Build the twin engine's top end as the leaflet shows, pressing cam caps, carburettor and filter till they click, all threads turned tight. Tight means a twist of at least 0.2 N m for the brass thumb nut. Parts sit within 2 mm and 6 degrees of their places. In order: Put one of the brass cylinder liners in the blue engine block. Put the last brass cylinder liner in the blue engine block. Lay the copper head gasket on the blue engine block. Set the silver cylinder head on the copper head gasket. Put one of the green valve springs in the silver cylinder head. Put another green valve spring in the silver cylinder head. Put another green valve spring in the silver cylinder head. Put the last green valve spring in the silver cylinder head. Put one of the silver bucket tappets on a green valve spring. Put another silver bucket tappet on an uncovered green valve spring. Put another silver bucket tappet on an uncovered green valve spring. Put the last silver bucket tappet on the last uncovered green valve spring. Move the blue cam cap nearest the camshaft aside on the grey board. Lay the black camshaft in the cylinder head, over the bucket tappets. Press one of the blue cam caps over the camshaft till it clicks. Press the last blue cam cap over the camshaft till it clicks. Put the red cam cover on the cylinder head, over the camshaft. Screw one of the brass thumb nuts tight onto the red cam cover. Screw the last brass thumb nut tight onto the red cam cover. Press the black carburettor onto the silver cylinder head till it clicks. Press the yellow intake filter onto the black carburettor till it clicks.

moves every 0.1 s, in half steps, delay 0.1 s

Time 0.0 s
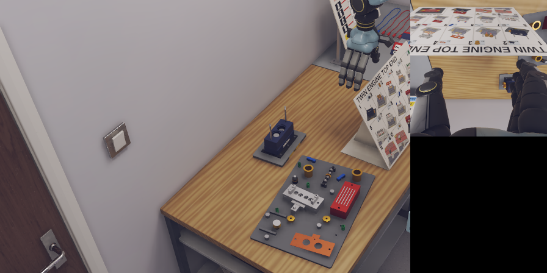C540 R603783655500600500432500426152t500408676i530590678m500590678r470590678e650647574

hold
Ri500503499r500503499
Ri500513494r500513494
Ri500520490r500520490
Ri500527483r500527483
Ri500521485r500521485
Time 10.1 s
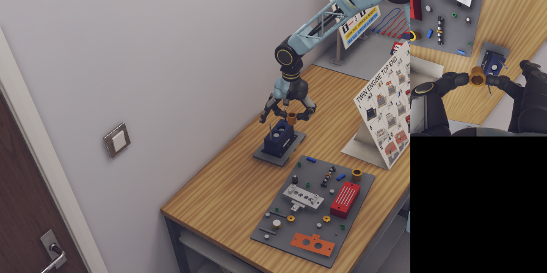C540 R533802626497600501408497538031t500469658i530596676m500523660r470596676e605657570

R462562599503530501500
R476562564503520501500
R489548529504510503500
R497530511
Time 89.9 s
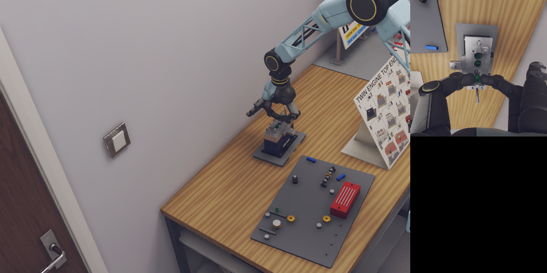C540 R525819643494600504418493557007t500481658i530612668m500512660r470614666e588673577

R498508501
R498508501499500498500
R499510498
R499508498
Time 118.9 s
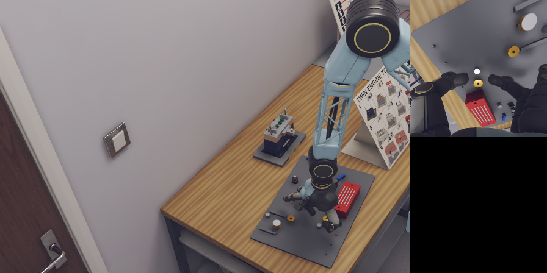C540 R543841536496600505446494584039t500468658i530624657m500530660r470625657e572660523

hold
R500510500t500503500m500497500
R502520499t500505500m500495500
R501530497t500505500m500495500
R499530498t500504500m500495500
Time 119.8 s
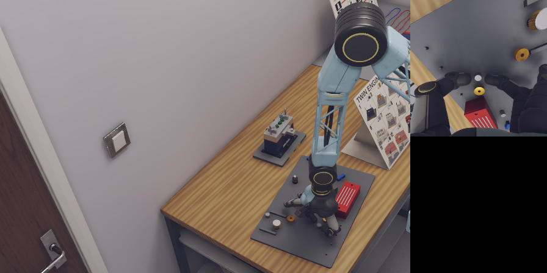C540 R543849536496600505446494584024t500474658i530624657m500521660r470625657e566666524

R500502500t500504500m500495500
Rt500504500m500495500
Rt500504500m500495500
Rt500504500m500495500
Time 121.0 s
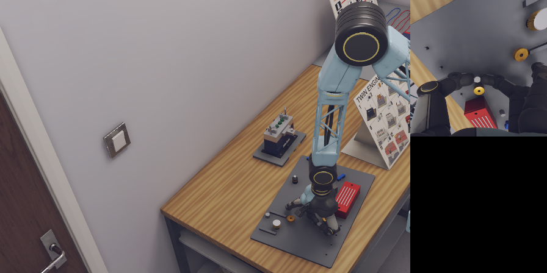C540 R543847536496600505446494584011t500479658i530613666m500513660r470613666e567665524

R493426536500494500500
R487416562499490498500
R483414588499488498500
R476422605499488498500
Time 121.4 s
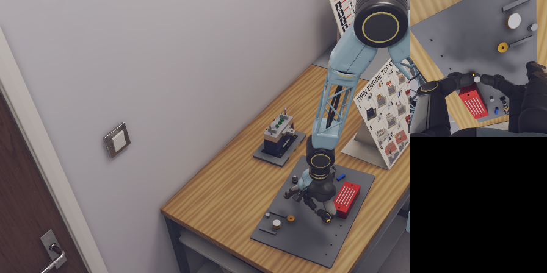C540 R542833543496600505443494582011t500479658i530607670m500513660r470607670e580655527

R476432612500488500500
R473440616500488500500
R473446620502486499500
R474452625502486499500
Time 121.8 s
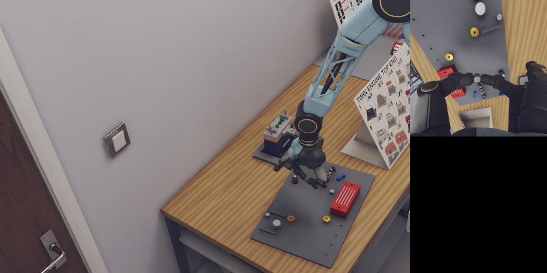C540 R537819565496600504436494577011t500479658i530606671m500513660r470606671e593649540

R472460626500486500500
R471464628500488500500
R472468630500488500500
R472474630500488500500
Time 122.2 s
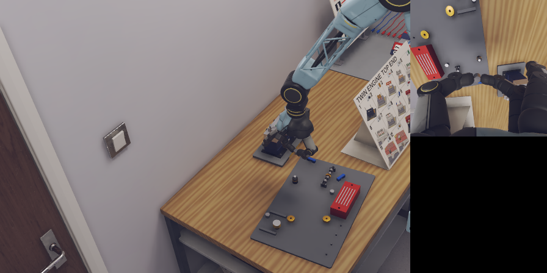C540 R532810590496600504429494570011t500479658i530606671m500513660r470606671e598651552

R470480631500486500500
R471488633501486502500
R471496633501486502500
R473508623501488502500
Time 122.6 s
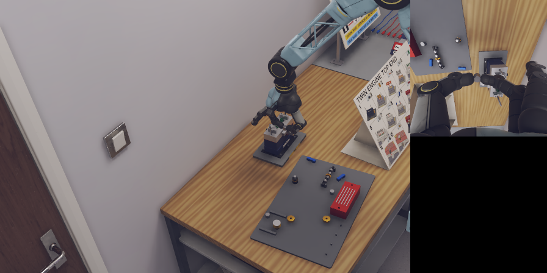C540 R526805616496600503422495563011t500479658i530606671m500513660r470606671e598657566

R477522602503490501500
R483532569503494501500
R492534534
R497534511
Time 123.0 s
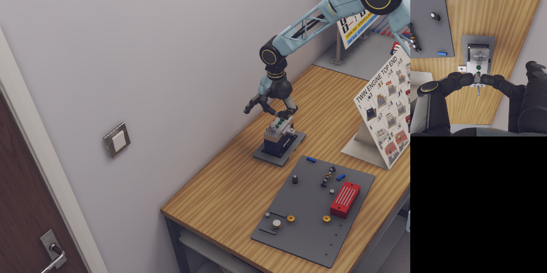C540 R522809637495600503418495557011t500479658i530606671m500513660r470606671e596668579

R500532500
R501526497
R502516499
R502508499
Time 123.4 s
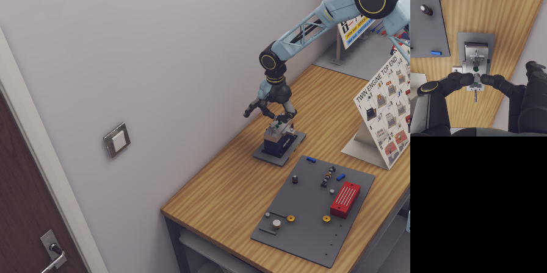C540 R521815639495600503418494557011t500479658i530606671m500513660r470606671e593672581

hold
hold
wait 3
R500502500
R500506500
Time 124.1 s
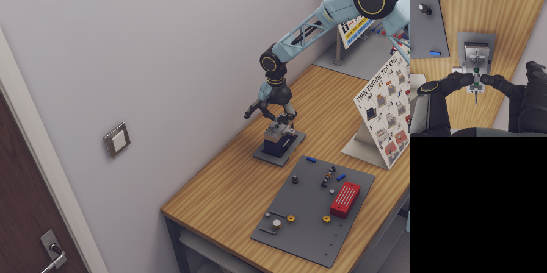C540 R521816639495600504418494557011t500479658i530606671m500513660r470606671e593672581

R499512498
R499512498
R499512498
R500512500
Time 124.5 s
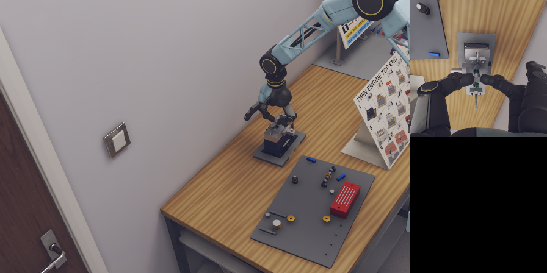C540 R521818639495600504418494557011t500479658i530606671m500513660r470606671e592673582

R500512500
R500510500
R500508500
R500508500
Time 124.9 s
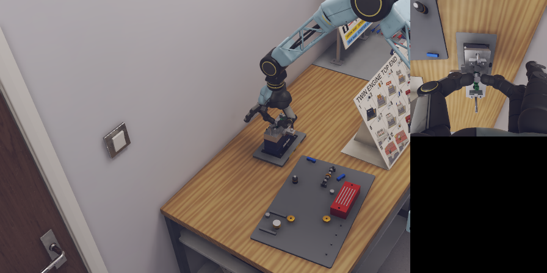C540 R521821639495600504418494557011t500479658i530606671m500513660r470606671e592674582

R501510502
R501510502
R503512501
R500508500
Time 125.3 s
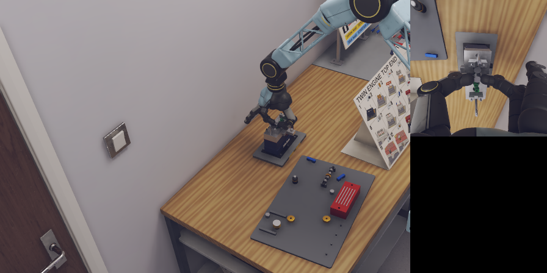C540 R521823639495600504418494557011t500479658i530606671m500513660r470606671e591675583

hold
hold
hold
Rt500501500i500499500m500497498
R500498500t500501500i500499500m500499500
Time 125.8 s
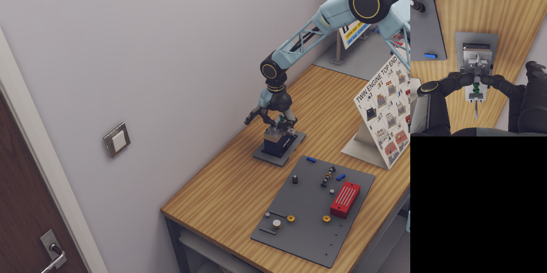C540 R521823639495600504418494557011t500479658i530606671m500513660r470606671e591676583

R500496500t500499500i500501500m500501500
R500494500i500501500
R502488499t500499500m500501500
R502480499t500498500m500501500
